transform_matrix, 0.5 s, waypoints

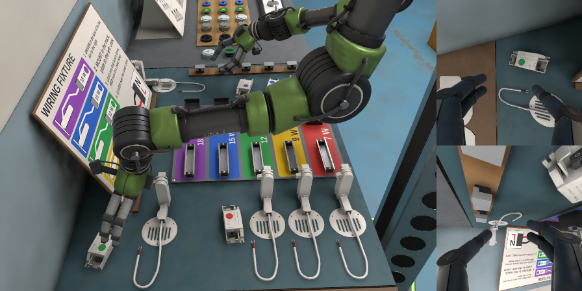R 542 -228 68, 61 51 -61, -68 73 -8, 57, tips 0 -38 145, 12 37 146, -12 37 146. L 528 466 98, 17 50 -85, 20 -86 -47, 76, tips 0 47 146, 12 -46 147, -12 -46 147. Base. Camera 167 840 764, 25 -68 -69, -95 -32 -3
right matrix: -0.402 -0.683 0.610 0.542 -0.464 0.726 0.507 -0.228 -0.789 -0.079 -0.609 0.068; gripper: 0.057; thumb: 0.000 -0.038 0.145; index: 0.012 0.037 0.146; middle: -0.012 0.037 0.146
left matrix: 0.965 0.197 0.173 0.528 0.086 -0.861 0.502 0.466 0.248 -0.470 -0.847 0.098; gripper: 0.076; thumb: 0.000 0.047 0.146; index: 0.012 -0.046 0.147; middle: -0.012 -0.046 0.147
base: 0.000 0.000 0.000

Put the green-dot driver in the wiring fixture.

right matrix: -0.107 -0.994 0.036 0.494 -0.706 0.101 0.701 -0.195 -0.700 0.050 -0.712 0.084; gripper: 0.058
left matrix: 0.598 0.801 -0.010 0.546 0.746 -0.551 0.374 0.488 0.294 -0.232 -0.927 0.082
base: 0.000 0.000 -0.001
